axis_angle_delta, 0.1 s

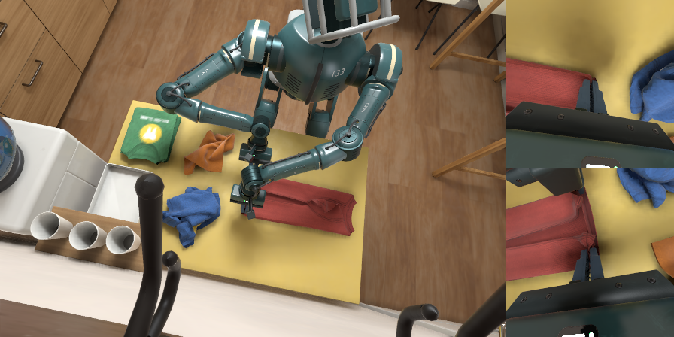R 410 -145 794, 54 0 -84, -1 -100 0, 4. L 541 -147 793, 28 -2 -96, -2 -100 2, 3. Base. Camera 735 -144 1796, -33 0 -94, -17 98 6

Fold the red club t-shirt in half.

right position: 0.1 1.0 3.0; rotation: 0.99 -0.15 0.03 0.5; gripper: 0.0
left position: 0.0 1.1 3.0; rotation: -0.99 0.16 0.00 1.5; gripper: 0.2
base: 0.0 0.0 0.0
